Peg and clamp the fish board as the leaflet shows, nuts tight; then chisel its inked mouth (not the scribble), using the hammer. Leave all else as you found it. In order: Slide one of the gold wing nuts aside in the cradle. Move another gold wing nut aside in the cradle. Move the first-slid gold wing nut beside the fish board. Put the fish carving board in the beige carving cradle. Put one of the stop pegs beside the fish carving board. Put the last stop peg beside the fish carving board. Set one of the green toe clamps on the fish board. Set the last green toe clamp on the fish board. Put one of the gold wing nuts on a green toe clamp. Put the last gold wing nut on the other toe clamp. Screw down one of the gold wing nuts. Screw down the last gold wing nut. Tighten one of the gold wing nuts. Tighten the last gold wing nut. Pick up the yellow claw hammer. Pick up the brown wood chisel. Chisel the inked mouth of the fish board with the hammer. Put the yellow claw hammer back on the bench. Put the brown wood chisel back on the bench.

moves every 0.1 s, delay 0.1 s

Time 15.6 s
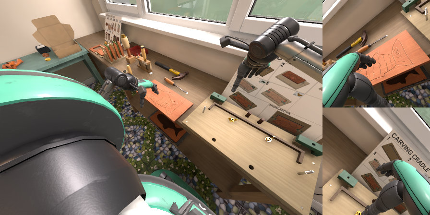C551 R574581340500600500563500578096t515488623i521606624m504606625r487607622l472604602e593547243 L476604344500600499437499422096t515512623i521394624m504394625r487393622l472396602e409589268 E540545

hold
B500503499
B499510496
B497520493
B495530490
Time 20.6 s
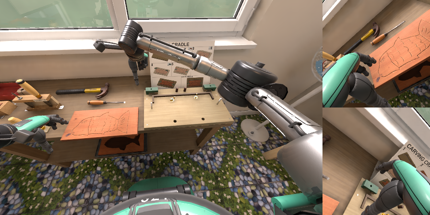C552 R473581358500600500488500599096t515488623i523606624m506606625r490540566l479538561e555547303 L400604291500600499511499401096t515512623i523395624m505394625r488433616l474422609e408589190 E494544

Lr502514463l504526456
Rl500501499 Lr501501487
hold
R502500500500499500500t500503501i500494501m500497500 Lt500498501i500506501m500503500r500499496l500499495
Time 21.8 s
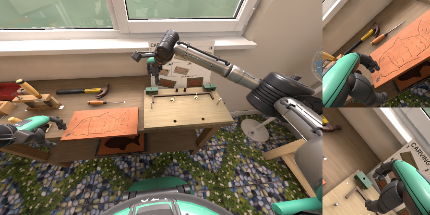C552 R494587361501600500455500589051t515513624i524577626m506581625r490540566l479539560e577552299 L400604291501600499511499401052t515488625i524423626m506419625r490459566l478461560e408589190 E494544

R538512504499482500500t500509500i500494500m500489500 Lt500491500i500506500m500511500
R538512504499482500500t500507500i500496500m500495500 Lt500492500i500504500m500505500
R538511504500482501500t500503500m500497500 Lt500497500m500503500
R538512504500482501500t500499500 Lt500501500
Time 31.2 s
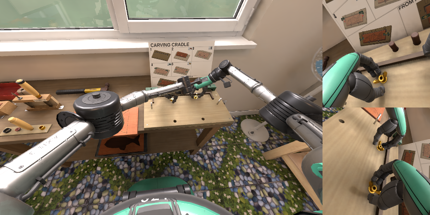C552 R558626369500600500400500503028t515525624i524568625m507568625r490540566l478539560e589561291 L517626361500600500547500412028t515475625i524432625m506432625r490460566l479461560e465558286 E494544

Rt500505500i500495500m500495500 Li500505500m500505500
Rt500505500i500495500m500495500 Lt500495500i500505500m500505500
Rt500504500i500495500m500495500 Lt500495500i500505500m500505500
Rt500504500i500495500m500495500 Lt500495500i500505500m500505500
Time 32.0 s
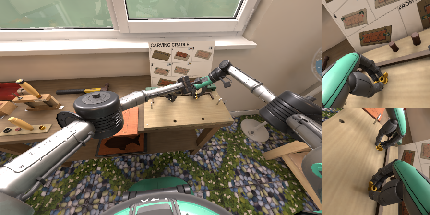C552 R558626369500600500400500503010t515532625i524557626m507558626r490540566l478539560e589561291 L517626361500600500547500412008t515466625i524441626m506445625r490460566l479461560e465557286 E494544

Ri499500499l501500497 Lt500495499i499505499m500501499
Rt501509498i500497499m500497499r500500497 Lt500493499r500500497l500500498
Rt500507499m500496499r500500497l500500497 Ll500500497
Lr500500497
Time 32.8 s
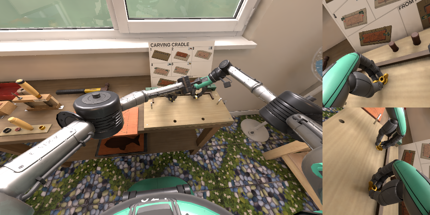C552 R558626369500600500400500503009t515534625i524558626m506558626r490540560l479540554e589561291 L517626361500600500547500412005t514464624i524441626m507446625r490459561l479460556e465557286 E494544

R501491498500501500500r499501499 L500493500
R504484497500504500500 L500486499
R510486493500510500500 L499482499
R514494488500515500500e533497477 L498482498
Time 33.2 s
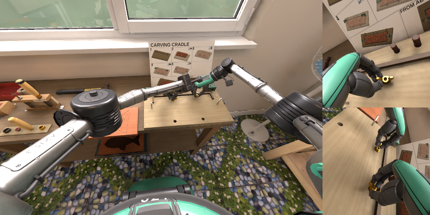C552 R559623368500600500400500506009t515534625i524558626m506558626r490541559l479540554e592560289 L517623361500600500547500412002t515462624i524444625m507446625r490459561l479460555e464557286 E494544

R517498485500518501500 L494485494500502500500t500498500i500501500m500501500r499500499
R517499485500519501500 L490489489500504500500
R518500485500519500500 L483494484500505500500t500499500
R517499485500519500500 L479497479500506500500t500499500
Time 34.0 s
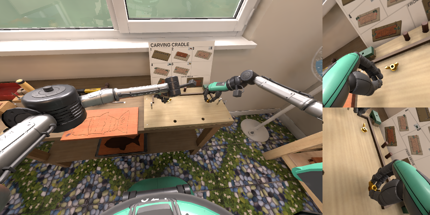C552 R573621356500600500417500555009t515534625i524558626m506558626r490541559l478540554e617555267 L506617349500600501536501407000t516459624i523446625m507447625r490460562l478460556e438555288 E494544

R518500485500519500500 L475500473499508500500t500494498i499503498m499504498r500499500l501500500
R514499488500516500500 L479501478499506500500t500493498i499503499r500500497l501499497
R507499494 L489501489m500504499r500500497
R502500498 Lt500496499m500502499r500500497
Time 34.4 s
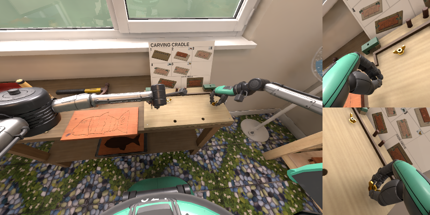C552 R580621351500600500434500575009t515534625i524558626m506558626r490541559l478540554e623549258 L496617339500600501526501404000t515458624i523448625m506450625r490460564l479461558e423555285 E494544

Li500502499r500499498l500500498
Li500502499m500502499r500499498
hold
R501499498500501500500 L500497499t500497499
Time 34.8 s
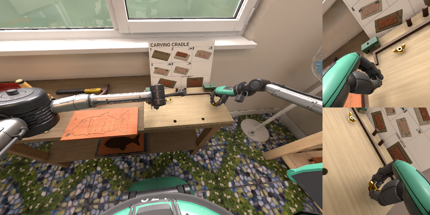C552 R580621350500600500435500576009t515534625i524558626m506558626r490541559l478540554e623548257 L495617338500600500526500403000t515458624i524448625m506449625r490459561l478460555e422555284 E494544

R505499495500506500500 L500489500t500503500i500496500m500496500r500500502l501500502
R510500492500511500500 L502483503t500512500i501489501m500489500r500501503l500500502
R514500489500515500500 L508483511500501500500t500517500i501485500m500484500r500502504
R516499487500517500500 L514487519500503500500t500514500i500487500m500486500r500501503l500500502
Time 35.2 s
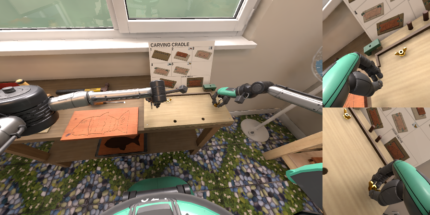C552 R583621348500600500444500583009t515534625i524558626m506558626r490541559l478540554e625546255 L496612339500600500526500403007t515464624i524442626m506442625r490460563l478460556e422554285 E494544

R517499486500517500500 L519493526500503500500m500492500
R517500486500517500500 L522498529500503500500r500499501l500500502
R516500487500517500500 L523500531500504500500r500499501
R515500487500517500500 L522500530501504500500e530495506
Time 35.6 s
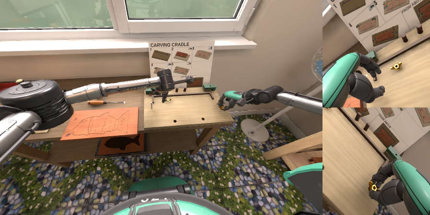C552 R591621342500600500467500594009t515534625i524558626m506558626r490541559l478540554e627539248 L504610350500600499521499402028t515475624i524432625m506431625r490460565l478460559e431552288 E494544

R514501488500516500500 L519502527501503500500l501501501
R511504490500513500500 L515505521501502500500
R507510494500508500500 L509510512
R503513498 L503512505
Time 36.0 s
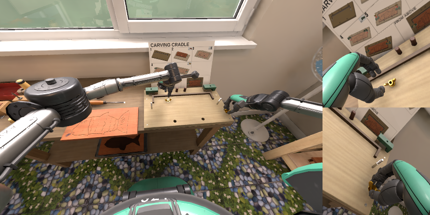C552 R596622337500600500487500599009t515534625i524558626m506558626r490541559l478540554e628535244 L511611360500600499517499401029t515475624i524431625m506431625r490460566l479461560e443551290 E494544

R500509499 L500508501
hold
hold
hold
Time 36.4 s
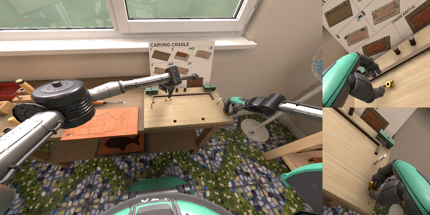C552 R596625337500600500488500599009t515534625i524558626m506558626r490541559l478540554e628536244 L512614361500600500517500401029t515475624i524431625m506431625r490460566l479461560e445553289 E494544

R500500500500501500500t501505499i499497499m500497499 L500509500
Rt500501500i500499500m500499500 L500518500500501500500
R500500500t500499500i500501500m500501500 L501522499
Rt500499500i500502500m500502500 L500520499
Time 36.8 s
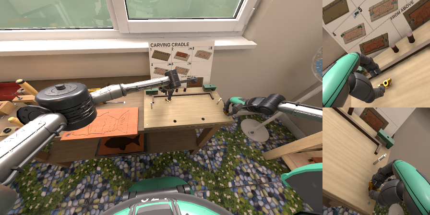C552 R596626337500600500489500599010t515533625i524558626m506559626r490541559l478540554e628536245 L512619361500600500516500401029t515475624i524431625m506431625r490460566l479461560e446554289 E494544

Rt500498500i500503500m500502500 L500518499
Rt500498500i500503500m500503500 L500515500
Rt500497500i500504500m500504500r500500501l500500501 L500510500
Rr500500502l500500502
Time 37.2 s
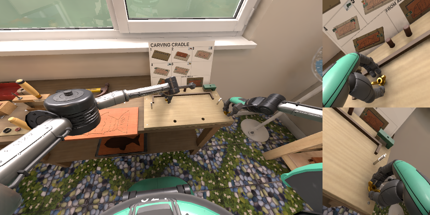C552 R596625337500600500489500599016t515531625i524561626m506562626r490541559l478540554e628536245 L512626361500600500516500401029t515475624i524431625m506431625r490460566l479461560e447558288 E494544

Rt500500499r500500503
Rr500501503l500500502
Rm500499500r500500503 Lt500498500i500503500m500502500
Rm500499499l500500502 Lt500496500i500505500m500504500
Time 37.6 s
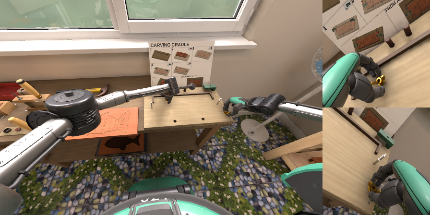C552 R596625337500600500489500599018t515530624i524564626m506564626r490542563l478540556e628536245 L512626361500600500516500401028t515475624i524431625m506432625r490460566l479461560e448559288 E494544

Rr500500502 Lt500496500i500505500m500504500
Rr500500502l501500502 Lt500496500i500505500m500504500
Lt500496500i500505500m500504500
Rr500499501 Lt500496500i500505500m500505500
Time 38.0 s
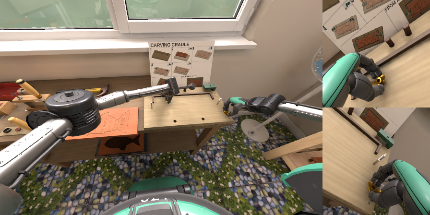C552 R596625337500600500489500599018t515530624i524564626m506563625r490541565l478540558e628536245 L512627361500600500516500401019t515471624i524438625m506437625r490460566l479461560e448559288 E494544

Rl500499501 Lt500496500i500505500m500505500
Lt500496500i500505500m500505500
Lt499500500i500502500m500505500
Lt500501500i499500499m500505500
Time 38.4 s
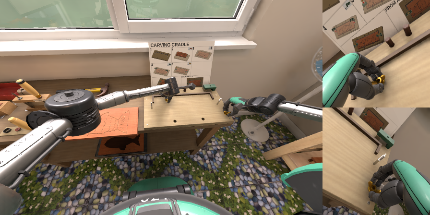C552 R596625337500600500489500599018t515530624i524564626m506563625r490540566l478539560e628536245 L512626361500600500516500401011t515468625i524442626m506442625r490460566l479461560e448559288 E494544

L500500500t500495499i499503499m500501499
Lt501492498i499504499r500500498l500500498
Lr500500497
Lt501494499m500501499l500500497
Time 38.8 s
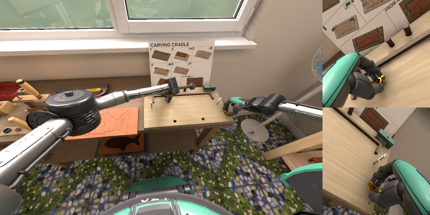C552 R596625337500600500489500599018t515530624i524564626m506563625r490540566l478539560e628536245 L512626361500600500516500401010t515468624i524443626m506443625r490460565l479461559e448559288 E494544

Lt501495499m500502499r500500497
Ll500499498
hold
L500498500
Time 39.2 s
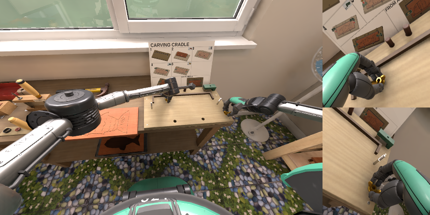C552 R596625337500600500489500599018t515530624i524564626m506563625r490540566l478539560e628536245 L512626361500600500516500401010t515468625i524443626m506443625r490460562l479461556e448559288 E494544

L500490500r500499499e497493503
L499481499e493489504
L496477495e487489503
L491480489
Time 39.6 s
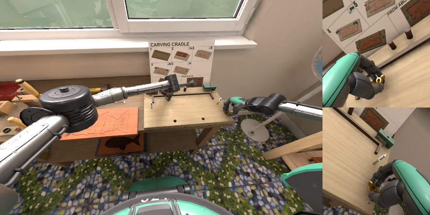C552 R596625337500600500489500599018t515530624i524564626m506563625r490540566l478539560e628536244 L512622361500600500516500401009t515468625i524443626m506444625r490459561l478460555e446556288 E494544

L483488479500501500500t501494499i499505499r500500499l500500499
L476495470
L471499464499502500500t501494498i499505498
L469500461499502500500r500499499l501499499e455499489
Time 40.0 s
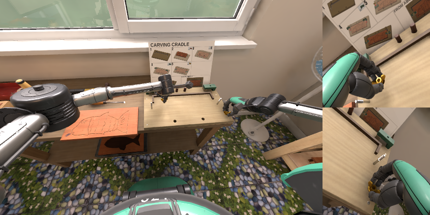C552 R596625337500600500489500599018t515530624i524564626m506563625r490540566l478539560e628536244 L504617351500600501515501401009t515467625i524443626m506444625r490459560l478460555e434554288 E494544

L468501460499502500500e456497486
L468501460e459497484
L470502462499501500500
L473505465499502500500
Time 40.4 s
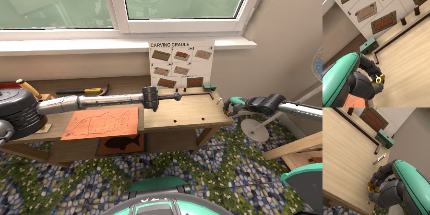C552 R596625337500600500489500599018t515530624i524564626m506563625r490540566l478539560e628536245 L491617334500600501513501401009t515467624i524443626m506444625r490458559l479459554e416554282 E494544

L482510477
L490517488
L497520495
L499519499
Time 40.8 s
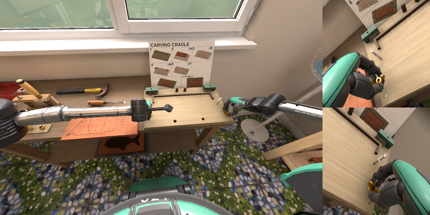C552 R596625337500600500489500599018t515530624i524564626m506563625r490540566l478539560e628536245 L485621326501600500511500401009t515467624i524443626m506444625r490458559l479459554e406556276 E494544

L500511500
hold
L500500500
hold
Lt501496499i499504499
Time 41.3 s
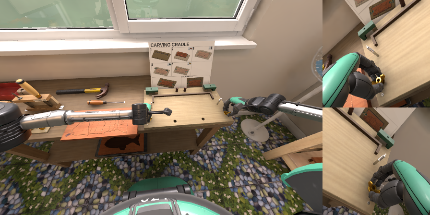C552 R596625337500600500489500599018t515530624i524564626m506563625r490540566l478539560e628536245 L484626325500600500511500401009t515467624i524443626m506444625r490458559l479459554e407558276 E494544

Lt500499500i500501500
Lt500501500i500499500m500499500
Lt500501500i500499500m500498500
Lt500502500i500498500m500497500
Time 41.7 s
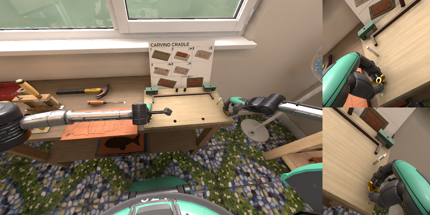C552 R596625337500600500489500599018t515530624i524564626m506563625r490540566l478539560e628536244 L484626325500600500511500401010t515468624i524442626m506444624r490458559l479459554e407558276 E494544

Lt500502500i500497500m500497500
Lt500502500m500497500
Lt500501500i500496500m500496501r500500502l500501502
Lt500499500l500500503
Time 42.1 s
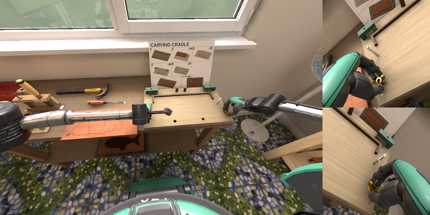C552 R596625337500600500489500599018t515530624i524564626m506563625r490540566l478539560e628536245 L484626325500600500511500401016t514470624i524439626m506440624r490458559l479459554e407558276 E494544

hold
Li500500499m500499500r499500502l500500502
hold
Lr500500502l500501501
Lr500500502l500501501
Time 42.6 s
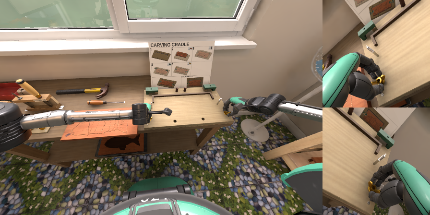C552 R596625337500600500489500599018t515530624i524564626m506563625r490540566l478539560e628536245 L484626325500600500511500401018t515470624i524437625m506437625r490458563l478460558e407558276 E494544

hold
R500497500t500497500i500503499m500503500 L500498500t500503500i500497500m500497500r500501501l500500501
R500484500t500491500i500508499m500509500 L500486499t500509500i500491500m500491500r500501501l501500501e499491503
R498470500t500489500i500510500m500511500 L498473499t500511500i500490500m500489500e496484503
R487462499 L491463499r500501501
